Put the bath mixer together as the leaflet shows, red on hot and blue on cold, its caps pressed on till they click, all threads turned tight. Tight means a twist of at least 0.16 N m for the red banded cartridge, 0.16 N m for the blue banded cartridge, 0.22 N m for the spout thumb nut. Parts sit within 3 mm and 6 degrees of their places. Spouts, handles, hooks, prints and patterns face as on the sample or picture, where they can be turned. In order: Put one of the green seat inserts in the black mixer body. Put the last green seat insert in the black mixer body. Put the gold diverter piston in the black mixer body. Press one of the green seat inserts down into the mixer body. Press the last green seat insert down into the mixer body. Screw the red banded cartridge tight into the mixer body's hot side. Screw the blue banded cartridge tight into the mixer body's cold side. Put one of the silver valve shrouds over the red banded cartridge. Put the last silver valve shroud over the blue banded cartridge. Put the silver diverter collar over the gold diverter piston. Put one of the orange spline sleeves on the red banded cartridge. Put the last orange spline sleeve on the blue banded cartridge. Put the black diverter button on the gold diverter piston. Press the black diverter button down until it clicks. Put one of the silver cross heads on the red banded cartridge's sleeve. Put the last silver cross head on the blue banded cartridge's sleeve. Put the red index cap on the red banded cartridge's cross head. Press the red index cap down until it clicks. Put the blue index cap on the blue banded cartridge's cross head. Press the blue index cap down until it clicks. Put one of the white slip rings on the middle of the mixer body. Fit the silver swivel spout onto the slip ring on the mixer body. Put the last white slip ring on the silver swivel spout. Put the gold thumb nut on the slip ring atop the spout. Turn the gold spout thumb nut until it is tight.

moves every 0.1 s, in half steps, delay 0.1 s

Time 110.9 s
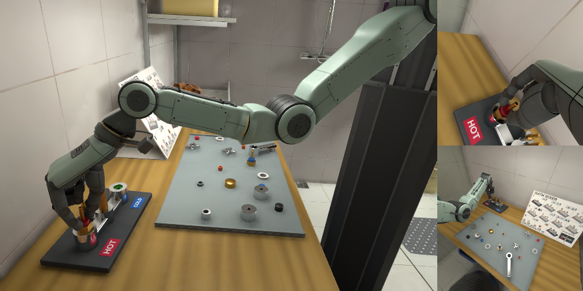C525 R437593359497600498413497450000t506543648i533565650m508554584r486550576e544551402

Rt515508497i493492496
Rt517509497i494492496
Rt518511496i495492496
hold
hold
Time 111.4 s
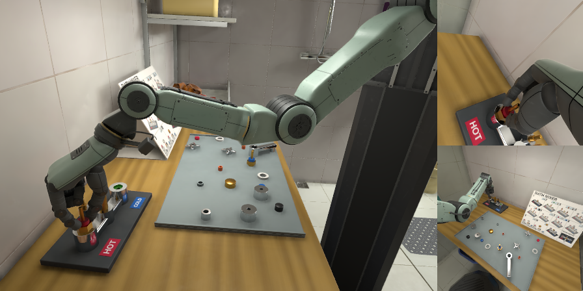C525 R438593358497600498414497450003t507539647i525568649m508554584r486550576e544551402

Rt512509498i499493497
Rt510500500i498501499
Rt508494501i498506500
hold
hold
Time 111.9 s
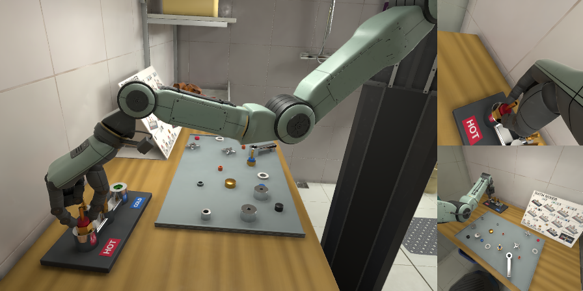C525 R437593359497600498413497450009t518536648i521574649m508554584r486550576e544551403

Rt500498500
Rt498499500
Rt500501500
Rt500501500i500501500m500500502r500499501
Ri499502501m499498505r500498504
hold
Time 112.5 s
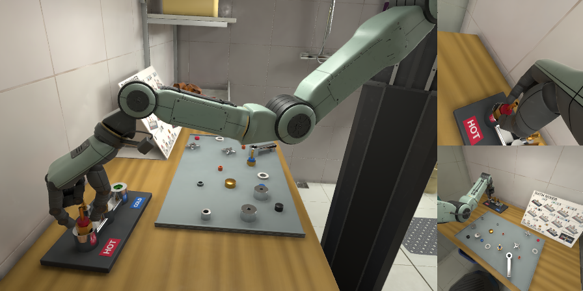C525 R437593359497600498413497451013t520533648i521577649m508554585r486550576e544551402

R500486500t500496500i499505500m500499503
R500460500t500492501i499507500
R509434509t499491501i499508500
R527422526500502500500t500494500
R544434546500506498500t500497500
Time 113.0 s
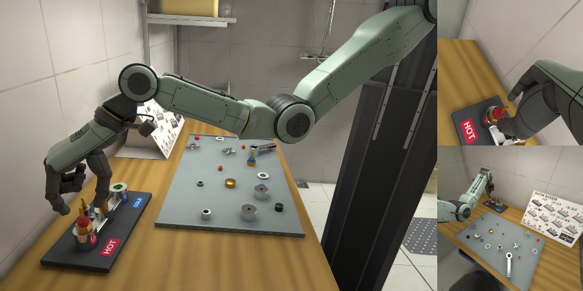C525 R438585359497600498413496451023t520527649i520586650m508552589r486548580e544550402

R562464564500508498500
R574492577500508498500
R578508581502510496500
R578512581502510496500
R578514579502510496500
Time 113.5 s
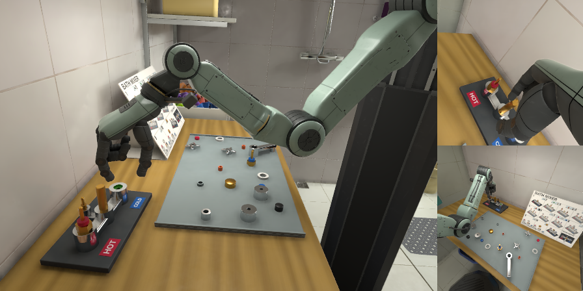C525 R454576377497600498410496457027t519524649i519588650m508552589r486548580e555562410

R578514579502510496500
R578514579502508498500
R576514579500508498500
R576514581500510496500
R578512581502510496500
